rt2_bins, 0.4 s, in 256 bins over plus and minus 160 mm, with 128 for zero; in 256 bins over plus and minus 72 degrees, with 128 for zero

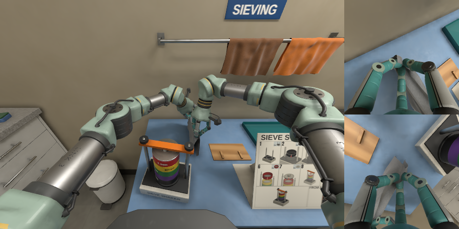R 555 -123 945, -17 12 -98, -3 99 12, 3, tips 0 -13 143, 6 0 148, -9 -1 147. L 733 -118 947, 46 -47 -75, -9 -87 48, 0, tips 0 11 145, 5 -3 144, -6 -4 144. Base. Head 0 36. Camera 116 -2 1386, 81 0 -59, 0 -100 0

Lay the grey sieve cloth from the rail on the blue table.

0 127 152 119 131 129 128 237 128 128 128 128 128 128 128 128 128 127 152 119 128 129 128 255 128 128 128 128 128 128 128 128 128 128 128 128 128 128
